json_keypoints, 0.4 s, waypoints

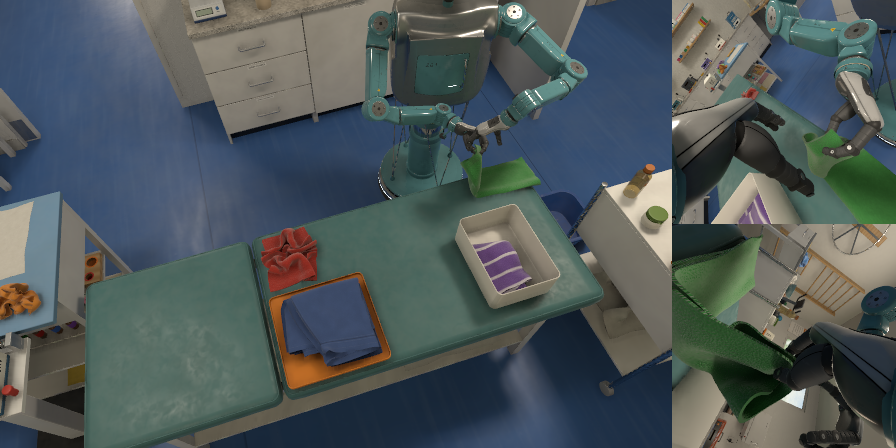R 434 126 871, 98 10 -18, -8 99 13, 0, tips 14 43 123, 21 57 126, 2 58 126. L 473 127 963, 1 6 -100, -3 100 6, 96, tips 15 9 124, 21 -101 126, 4 -103 125. Base. Camera 1637 -316 2253, -54 -6 -84, -1 100 -7
{"right": {"points": [316.4, 114.1, 892.8, 434.5, 116.6, 869.4, 432.9, 136.3, 872.0], "thumb": [14.4, 43.4, 122.5], "index": [20.7, 57.2, 125.9], "middle": [2.0, 57.6, 125.8]}, "left": {"points": [471.9, 120.2, 1082.8, 471.0, 184.9, 966.3, 475.0, 69.1, 959.7], "thumb": [15.3, 8.9, 124.1], "index": [21.0, -101.5, 125.6], "middle": [3.8, -102.8, 125.5]}, "base": [0.0, 0.0, 0.000]}

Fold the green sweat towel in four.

{"right": {"points": [316.3, 114.1, 892.9, 434.4, 116.6, 869.4, 432.8, 136.4, 872.0], "thumb": [18.7, 69.2, 109.6], "index": [19.7, 34.0, 114.9], "middle": [4.3, 45.4, 119.3]}, "left": {"points": [463.6, 108.7, 1074.0, 477.5, 177.6, 960.8, 457.3, 64.1, 948.6], "thumb": [15.4, 8.9, 124.3], "index": [20.9, -102.1, 125.6], "middle": [3.8, -103.0, 125.4]}, "base": [0.1, 0.0, 0.000]}
